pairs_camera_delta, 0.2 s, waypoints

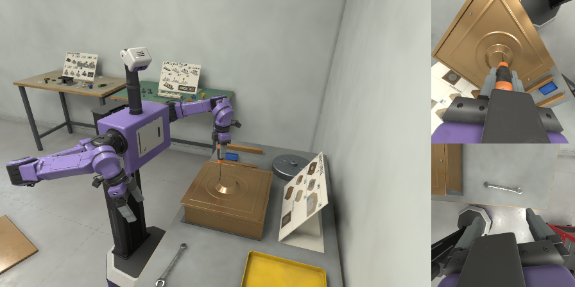R -281 226 969, 34 83 43, -3 47 -88, 94. L 26 48 1303, -4 87 48, -37 -46 81, 30. Base. Camera 941, 3 -88 -47

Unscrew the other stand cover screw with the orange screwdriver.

R: position x=+0 y=+0 z=+0 rotation rx=+0.0 ry=-0.1 rz=-0.3 grip=+1 | L: position x=-21 y=+36 z=-65 rotation rx=-2.2 ry=+52.2 rz=+27.7 grip=-30 | base forward=+0 left=+0 turn_left=-0.1
